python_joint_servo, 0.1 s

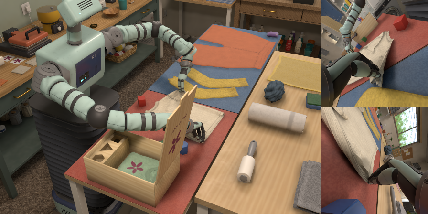R joints 83 30 -72 53 120 -41 -49, 682 -16 23, 36 9 -93, 19 97 16, 0, tips 12 35 106, 17 40 105, 5 39 106. L joints 37 80 -32 106 133 -67 -36, 453 280 39, 3 -10 -99, -25 96 -10, 0, tips 12 -35 106, 18 -43 106, 3 -41 106. Torso joints 218. Base. Camera 1076 -1083 1004, -39 71 -58, 89 46 -3
right.servo_j([1.453, 0.532, -1.261, 0.923, 2.089, -0.723, -0.862])
right.gripper.move(0.000)
right.move_thumb(0.012, 0.035, 0.106)
right.move_index(0.017, 0.040, 0.105)
right.move_middle(0.005, 0.039, 0.106)
left.servo_j([0.643, 1.388, -0.566, 1.851, 2.318, -1.172, -0.633])
left.gripper.move(0.000)
left.move_thumb(0.012, -0.035, 0.106)
left.move_index(0.018, -0.043, 0.106)
left.move_middle(0.003, -0.041, 0.106)
torso.move(0.218)
base.move(0.000, 0.000, 0.000)

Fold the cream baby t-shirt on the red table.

right.move_thumb(0.013, 0.037, 0.104)
right.move_index(0.018, 0.045, 0.105)
right.move_middle(0.004, 0.047, 0.105)
left.move_thumb(0.015, -0.060, 0.096)
left.move_index(0.016, -0.027, 0.098)
left.move_middle(0.004, -0.033, 0.102)
